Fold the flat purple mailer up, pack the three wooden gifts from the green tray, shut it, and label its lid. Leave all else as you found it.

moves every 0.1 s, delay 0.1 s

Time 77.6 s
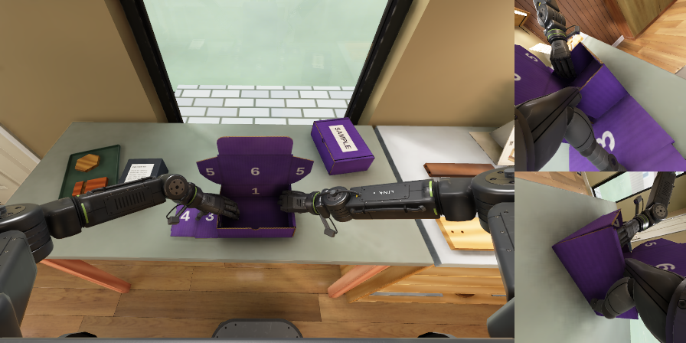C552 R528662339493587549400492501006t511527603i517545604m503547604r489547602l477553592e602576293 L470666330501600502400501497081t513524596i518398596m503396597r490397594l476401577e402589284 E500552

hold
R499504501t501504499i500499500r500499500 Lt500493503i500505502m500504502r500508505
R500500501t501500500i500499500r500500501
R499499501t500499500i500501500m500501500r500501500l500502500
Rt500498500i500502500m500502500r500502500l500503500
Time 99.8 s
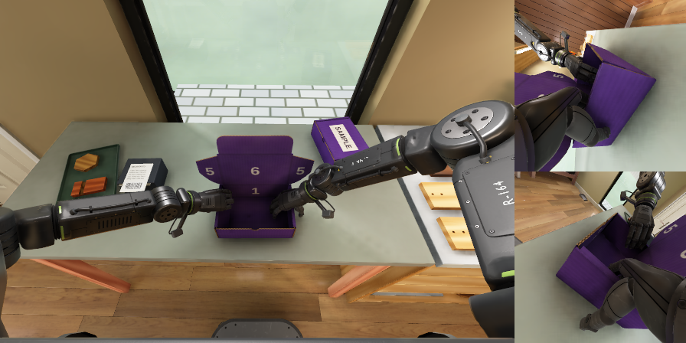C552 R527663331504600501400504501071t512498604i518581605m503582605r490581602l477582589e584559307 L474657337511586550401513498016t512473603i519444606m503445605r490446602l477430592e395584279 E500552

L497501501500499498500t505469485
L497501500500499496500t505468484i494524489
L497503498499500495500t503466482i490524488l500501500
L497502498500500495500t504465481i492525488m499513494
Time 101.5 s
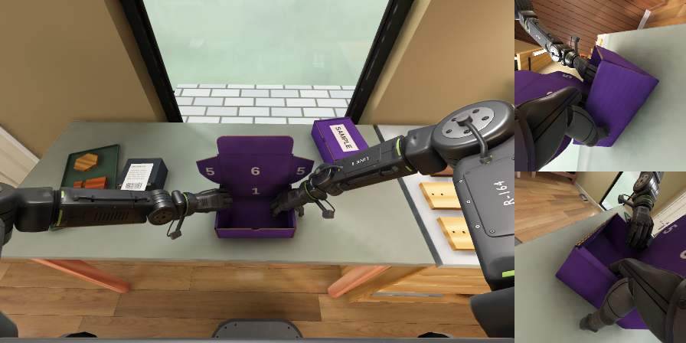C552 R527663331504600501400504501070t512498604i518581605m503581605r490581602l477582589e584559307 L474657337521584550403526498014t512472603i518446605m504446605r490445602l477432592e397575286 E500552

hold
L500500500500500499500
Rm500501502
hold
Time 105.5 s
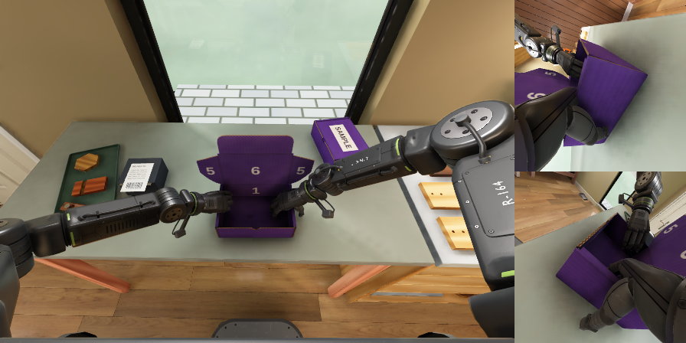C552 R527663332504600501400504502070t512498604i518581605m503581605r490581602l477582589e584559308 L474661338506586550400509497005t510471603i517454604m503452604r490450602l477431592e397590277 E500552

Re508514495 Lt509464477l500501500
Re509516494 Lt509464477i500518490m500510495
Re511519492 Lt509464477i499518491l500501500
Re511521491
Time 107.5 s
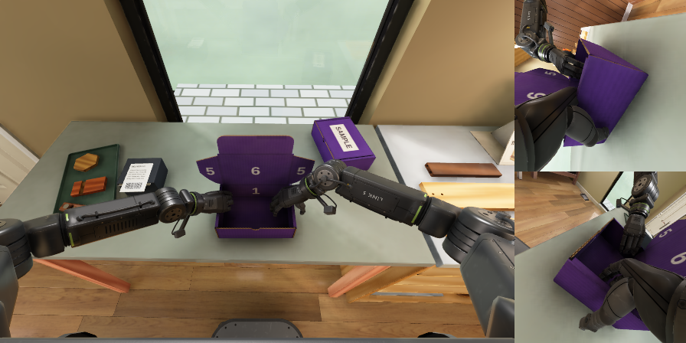C552 R527656330506600500400506501072t513498604i518581605m505585606r490581602l477582589e600593284 L474661337506587550400509497008t510472603i517452604m502451604r490449602l477430592e397590276 E500552

R491457499500509501500 L500488499498500498500t502511501i500489501m500490501r500491500l500492498
R484471500500516502500 L500473497496499495500m501491501l500494499
R479485500501520503500 L499452496494498491500t502505501i500494501r500495500l500498500
R476493499501522503500 L496439493491498488500l500501501
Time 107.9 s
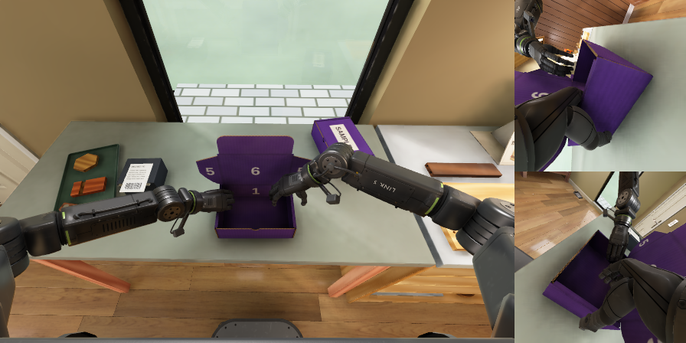C552 R525641330505600500401505509070t513498604i518581605m503581605r490581602l477582589e603588284 L474658337508587548401511497027t511481604i517442605m502442605r490441602l477423591e395588275 E500552

R475498498501522503500e490514498 L484441492487498484500t501500500l500503501e476473484
R474502499501522504500e480537487 L472454492484497481500t501500500i500499500l500501500e477486473
R476511499501522504500e467560472 L459473494483497478500l500501500
R480522500501520503500e458570461 L450488496483497476500l500503500
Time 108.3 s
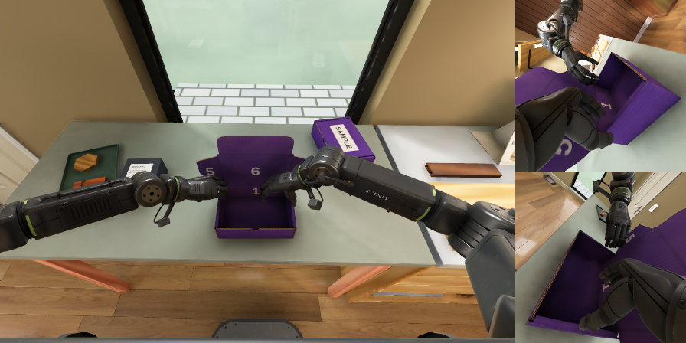C552 R517640330502600500405502532070t513498604i518581605m503581605r490581602l477582589e600593283 L470641335519591538403524492030t512482604i517440605m503439605r490438602l477425592e388580271 E500552

R489537500501515502500e459562458 L443497499483497475500l500506500
R496548499e463549460 L443500506484497476500l500504500
R500553498500504500500e470535467 L453498527488497480500l500505500
R502551498 L469496547492498485500l500505500e525524525
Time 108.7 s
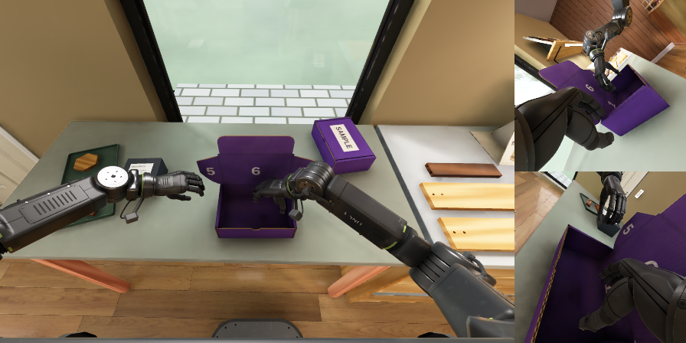C552 R512648331499600500413499548070t513498604i518581605m503581605r490581602l477582589e589612272 L455638334541589521412545482031t512483604i517439605m503439605r490438602l477430592e385582262 E500552

R502541498 L496495557l500506500
R502528499 L519495555497499496500
R501518499 L534496538
R501511498 L538497520
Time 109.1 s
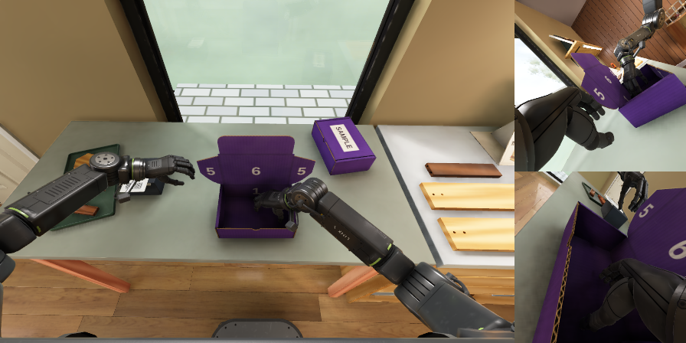C552 R512662330499600500413499550070t513498604i518581605m503581605r490581602l477582589e584618266 L450637349552584515419555477031t512483604i517439605m503439605r490438602l477436592e394589271 E500552

L528499507
hold
L507500501
Rm501501501
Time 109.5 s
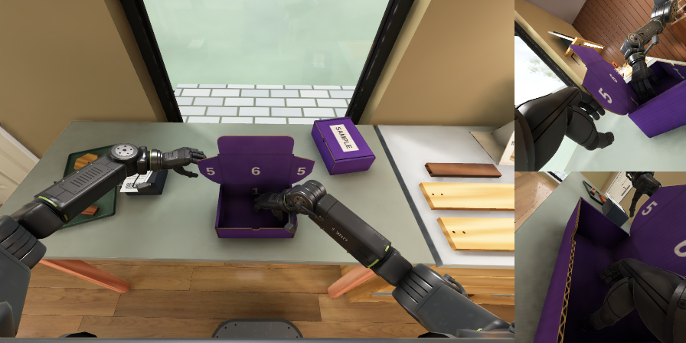C552 R512663331499600501413499550070t512498604i518581605m503580605r490581602l477582589e583618266 L459637355552584515419554476031t512483604i517439605m503439605r490438602l477436592e399591277 E500552

hold
hold
R502509498 L500500495
R502511498499500499500t500500501 L499500490
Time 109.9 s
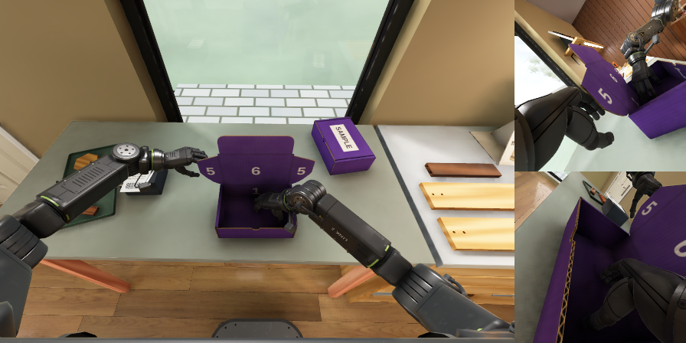C552 R512663331499600501413499550070t512498604i518581605m503580605r490581602l477582589e583618266 L460637355552584515419554476031t512483604i517439605m503439605r490438602l477437592e399591277 E500552

Rm501502501 L499499482501498500500
Rt500501501 L499499476501497500500
L501500471501495499500e479494473
L503501468500493499500
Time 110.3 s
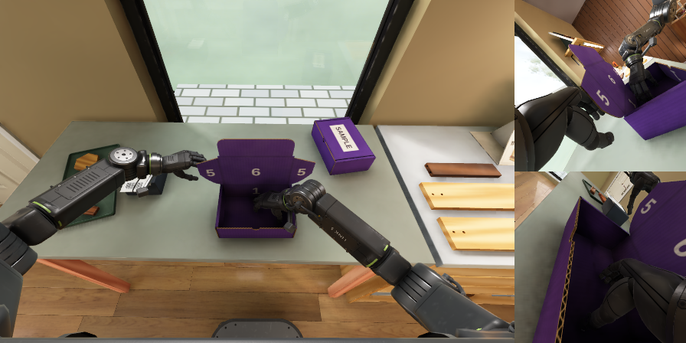C552 R512663331500600501413499550070t513497605i518581605m503580605r490581602l477582589e583618266 L459637350552584517420554475031t512483604i517439605m503439605r490438602l477437592e396591273 E500552

Rm500503502 L508501467500491499500
Rt500501500m500504502 L513500468500490498500
L519497473501488498500
L524495479501486498500i502500500
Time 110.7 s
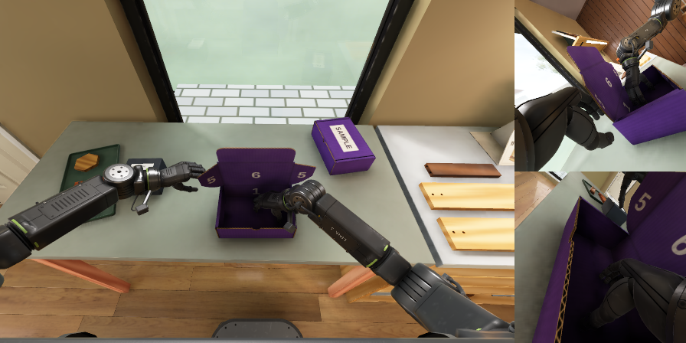C552 R512664331500600501413499550071t513497605i518581605m504579605r490581602l477582589e583618266 L461637341551583522423555468031t512483604i517439605m503439605r490438602l477437592e390589264 E500552

Rt500502499m500505502 L529493487501481498500i502499501
L533492493501476498500
Rm500505502 L533493496501474498500
Rm500505502 L531495498502474498500
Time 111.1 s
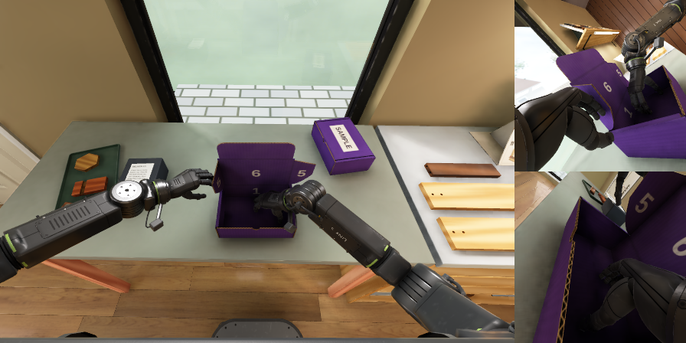C552 R512664332499600501413499550071t512497604i518581605m503580605r490581602l477582589e583618267 L469636337547582532431557454030t512483604i518441605m503439605r490438602l477437592e387588261 E500552

Rt501502501 L529498501502475498500i501497500
Rm500505502 L527500504501475499500i501496500
L525501507501475500500e521517521
L524502510501476500500
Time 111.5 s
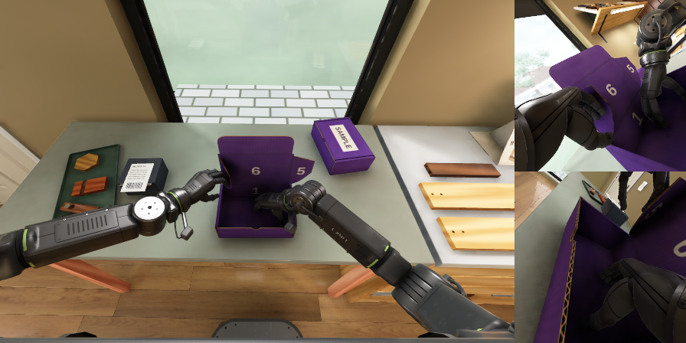C552 R512664332499600502413498550070t512498604i518581605m503580605r490581602l477582589e583619267 L477635337538580545448559438030t512483604i519440605m503440605r490438602l477437592e389586267 E500552

L522502513501476500500i499498501m500498501
Rm501506501 L520502516501476500500i499499500
L516501519500476500500i499501500
L513501520500477501500m501497500
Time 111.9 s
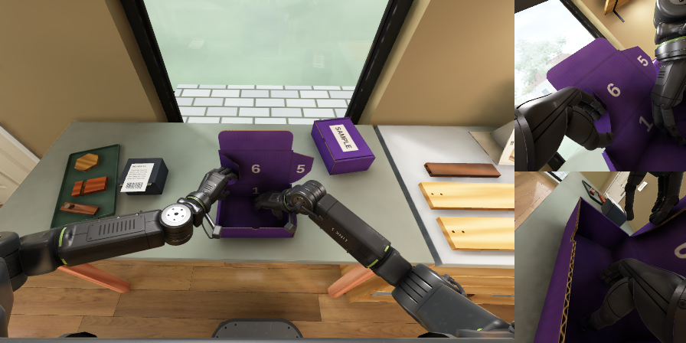C552 R512664332499600502413498550070t512498604i518581605m503580606r490581602l477582589e583619267 L483635341525580555467560428031t512483604i518437606m503440605r490438602l477437592e397594273 E500552

L508501521500482501500
L505501521500488501500i500501500m501497501
L502500516
hold
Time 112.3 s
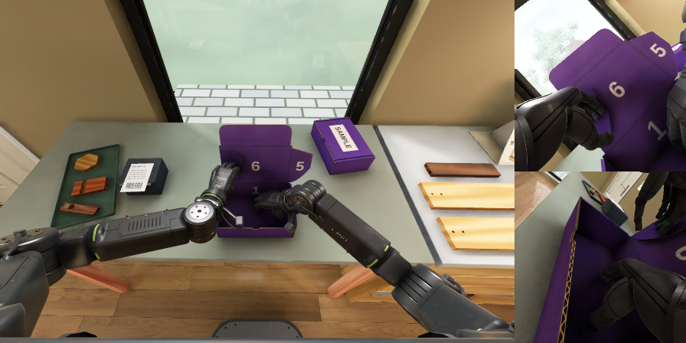C552 R511663332499600502413498550070t513498605i518581605m504581606r490581602l477582589e582618267 L486635347513580559482560422031t512483604i518438606m504440605r490438602l477437592e405600277 E500552

Lm500496501
Lm499496501
Rm500506500
Lm499495500
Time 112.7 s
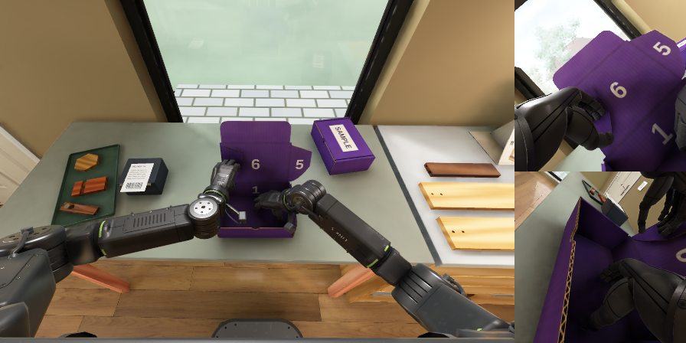C552 R511664332499600501413498550070t513498605i518581605m504581605r490581602l477582589e582619267 L486635349512580559484560422030t512483604i518439606m504440606r490438602l477437592e407600279 E500552

Rt501500500
Rm500505501 Le500495505
Le499489510
R501508498499499500500t500504500i500496500m500498501r500497500l500497501 L500501500500501500500t500504501i500496500m499492501r500496500l500497500e497486511
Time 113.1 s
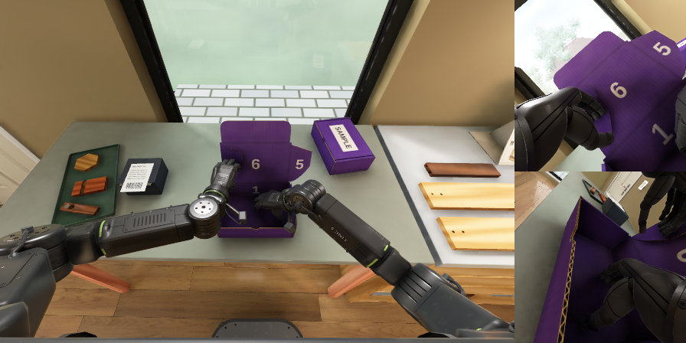C552 R512664332500600501413499550070t513498604i518581605m503581605r490581602l477582589e582618267 L486635349512580559484560422031t512483604i518439606m503439605r490438602l477437592e407600279 E500552

R501497497500498502500t500509500i500490500m500491500r500492500l500492503 L501501491500506500500t500509500i500491500m499485500r500491500l500492500e491490502
R502482496501497504500t500513500i500487500m500488500r500489500l500491502 L502501479500512500500t500514500i500486500m499478499r500486500l500487499
R502459494502496507500t500514500i500488500r500489500l500490501 L503500462500520500500t500516500i500484500m500473498r500485500l500485498
R504438493504495510500t500512500i500489500m500489500r500489500l500488500 L504499449500527500500m501483498r500489500
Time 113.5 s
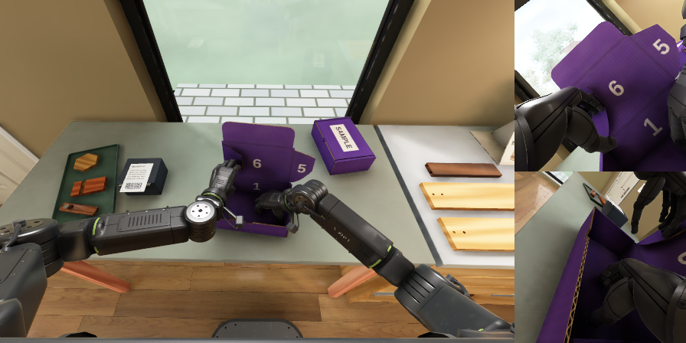C552 R512661330497600501413497548051t513507604i518570605m503572605r490572602l477573592e583618265 L486635344516580558478560423055t512493605i518428606m502422605r489427602l476426591e405596279 E500552

R512429492506494513500t500504500i500495500m500495500r500495500l500494500 L504499445500531500500m501498500
R524434493506493515500t500503500i500496500m500495500r500495500l500495500 L504500451500534499500m501507502
R545455498507492517500t500503500m500496500r500496500 L505502463500534499500
R563478503507491519500t500501500i499500500m500499500 L506503475500535498500m500505501
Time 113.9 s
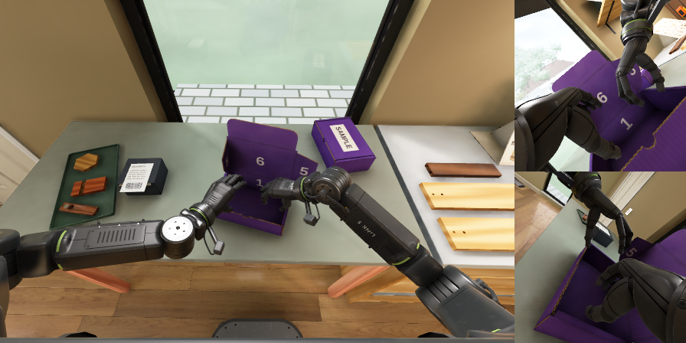C552 R516641329483598507411482542036t513514604i518562605m503564605r490564602l477564591e592615264 L488634329534579551455561435072t512502605i518420606m503416605r489419602l476419589e395591272 E500552

R576494507508491519500t501518496i499490498m500496499 L507503483500535498500m500502500
R582502510508492520500t500502500i500499500m500498500 L507504488500535499500
R584504512509493520500t501511498i500494499m500496500 L506506491499535502500
R579504519508493518500t500493502i500505501m500500501 L504509494497532506500e514533482
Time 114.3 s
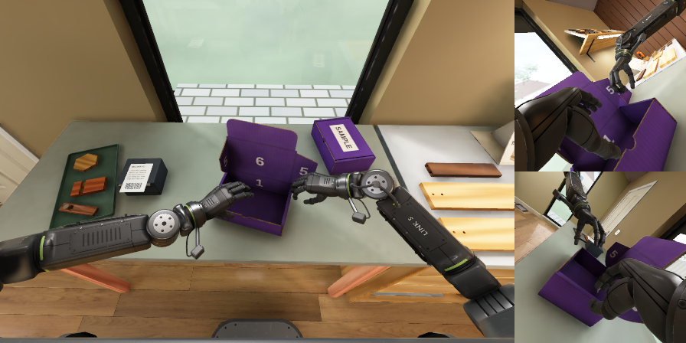C552 R537638331463592511413461531023t513523603i517557605m503561605r490561602l477563591e605608255 L492635323553577535436563457070t512502605i518419606m503419605r489419602l476419589e391589267 E500552

R561500536507495514500 L504510497493524512500e512509509
R538496552505497510500 L506511499490515518500e509484534
R509494557 L506511502489505522500e507475540
R486493554 L504510504490496524500e510486531
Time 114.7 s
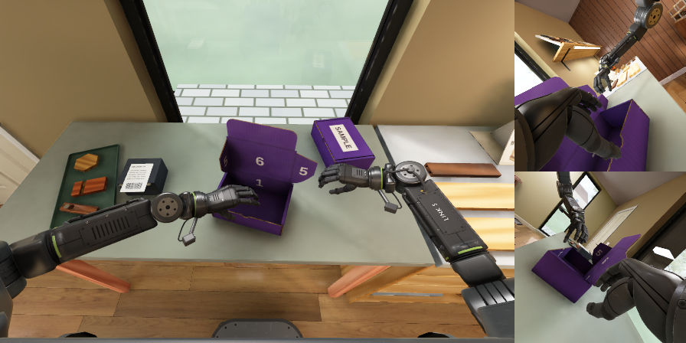C552 R555638343448584514419447523030t513518605i517561605m503561605r490561602l477563591e605607259 L494638322549586515419551471070t512502605i518419606m503419605r489419602l476419589e394594268 E500552

R470494538 L503511505491489525500
R463495521 L503513507491484526500
R469496508 L500524510492480524500
R481498502 L499537512492479521500
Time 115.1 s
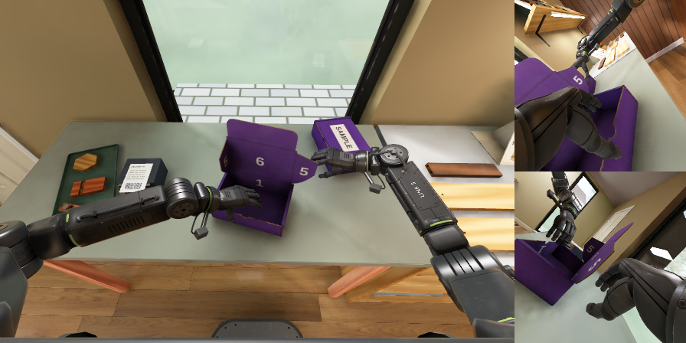C552 R547637354447584515419445523030t513518605i517561605m503561605r490561602l477563591e597607271 L494643323522597508412524459070t512502605i518419606m503419605r489419602l476419589e398592275 E500552

L497548513492479517500
L495553512493481513500
L496546508495485509500
L497533503
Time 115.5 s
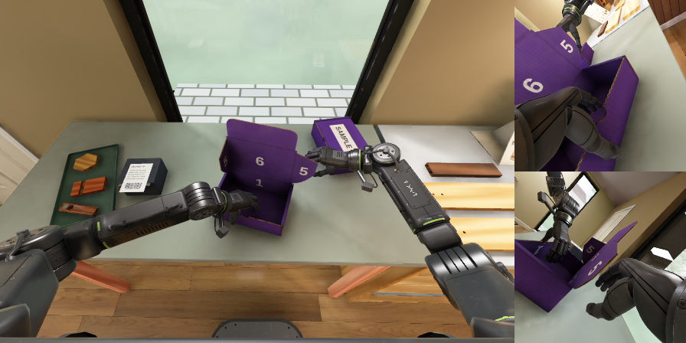C552 R544637355448584515419446523030t513518605i517561605m503561605r490561602l477563591e595607273 L493657327503600502421504439070t512502605i518419606m503419605r489419602l476419589e407600277 E500552

L498521500
L498514499
L499511500
R499500501500499500500
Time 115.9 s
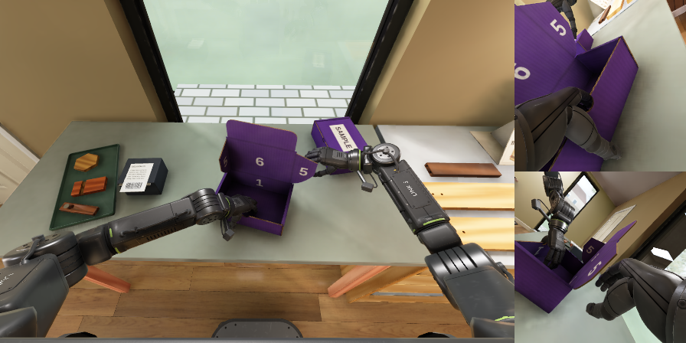C552 R544636355448584515419445523030t513518605i517561605m503561605r490561602l477563591e595607274 L492663328500600501424501435070t513502605i518419606m504419605r489419602l476419589e410604277 E500552

hold
L499508500
hold
Li500499499
hold
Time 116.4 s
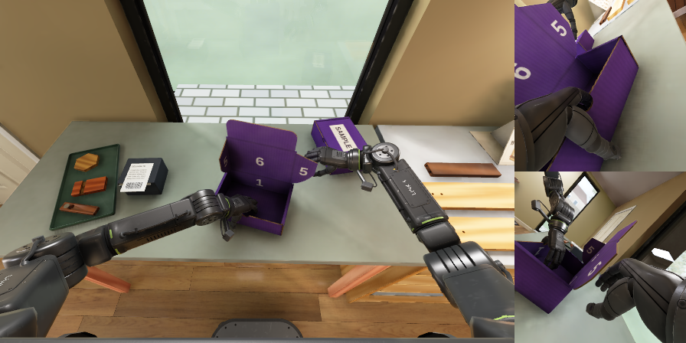C552 R543636356447584515419445522030t513518605i517561605m503561605r490561602l477563591e595607274 L492663329501600502424503435070t513502605i518420606m504420604r489419602l476419589e411605277 E500552

Lm499499502
R501500500 Li499499500m499498502
hold
R501500500 Lt500499499
Li500501500m498497502
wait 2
L498503500t500501500
L498496499m498496503
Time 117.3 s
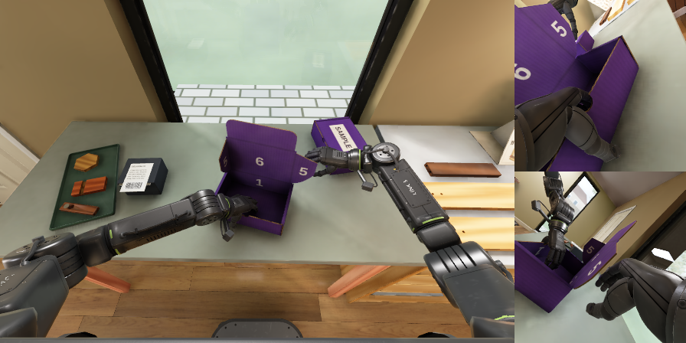C552 R544636356447584515419445522030t513518605i517561605m503561605r490561602l477563591e595607274 L492663329502600503424503435069t513501604i517420605m504421605r489419602l476419589e410605276 E500552

L498485497t500501501
L498472495m498496502
L499458494m500500499
L499451495m501502498
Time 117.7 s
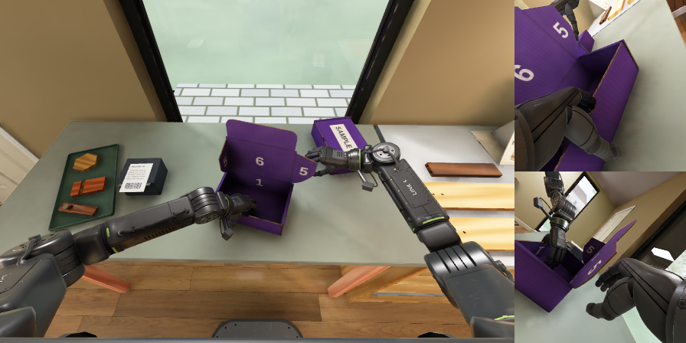C552 R544637355447584514419446522030t513518605i517561605m503561605r490561602l477563591e595607273 L492660327500600501424501435072t513503604i517420605m502416607r489419602l476419589e409603275 E500552

R500499497500502500500 L499450500500502500500m502503498e491478514
R501499497500504500500 L497454508500505500500e493475517
R502500497500506500500 L495466522499511500500e497474521
R503500496500508500500 L493482534499516500500
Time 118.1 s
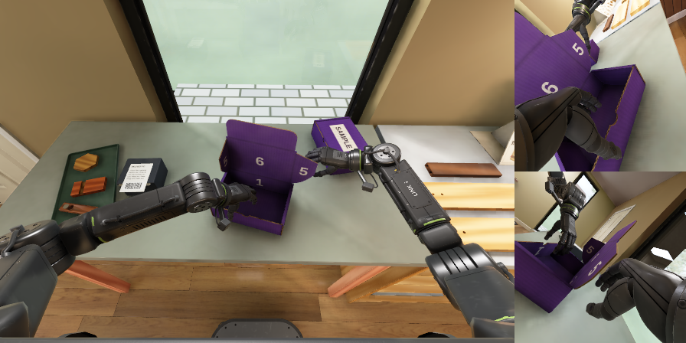C552 R544636355448584515420446524030t513518605i517561605m503561605r490561602l477563591e595607272 L491645328500600501423501436071t513503605i517420605m503419605r489419602l476419589e406597279 E500552

R503500495500509500500 L493503535500516500500
R503500495500510500500 L495521528500512500500
R503500495500510500500 L497536516501507500500
R503499494500510500500 L498545507
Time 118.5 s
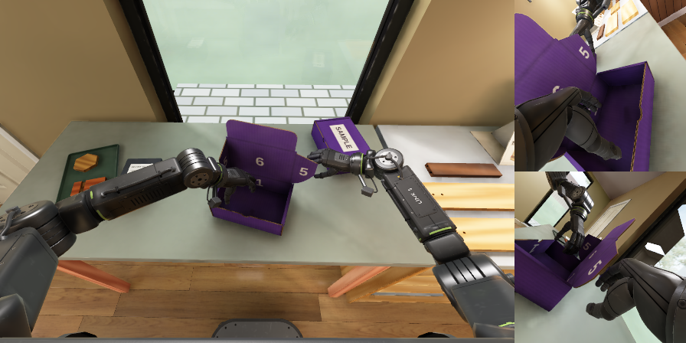C552 R545637354450584520422446531030t513518605i517561605m503561605r490561602l477563591e598608267 L490643337500600500414500449071t513503605i517420605m504419605r489419602l476419589e408593285 E500552

R502499495500509500500 L499548502
R502499496500507500500 L498546500
R501499497 L499536499
L499525499500500500500
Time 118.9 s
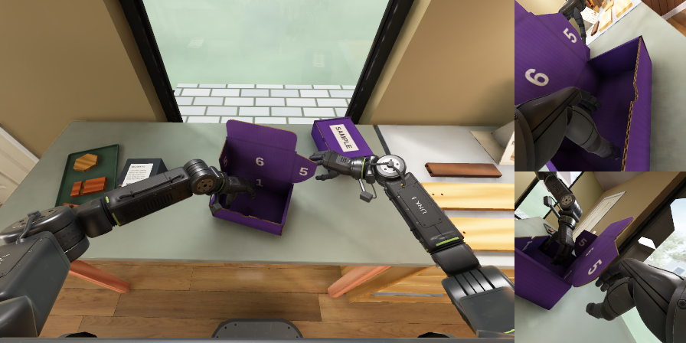C552 R546637353452584525425446539030t513518605i517561605m503561605r490561602l477563591e600609263 L489658340500600500412500452071t513503605i517420605m504419605r489419602l476419589e412597284 E500552

L500516499
L500511499
L499509498
Lt500499500m500498501
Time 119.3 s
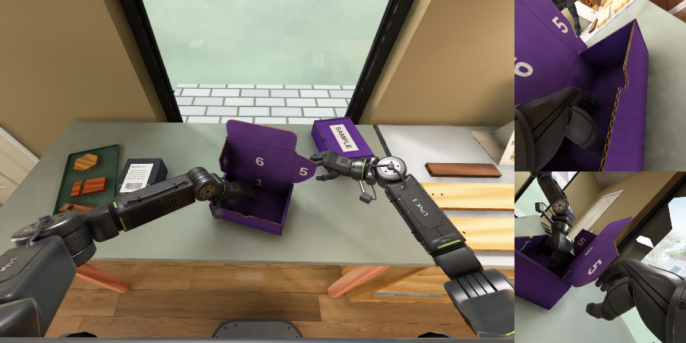C552 R546637353452584526426446540030t513518605i517561605m503561605r490561602l477563591e600609262 L489663340501600501412501452070t512503605i517420605m504421604r489419602l476419589e413600284 E500552

hold
Lt501498500m500497501
hold
Lt501497500m500496502
Lm500496502
Re510490503 Lm500495502
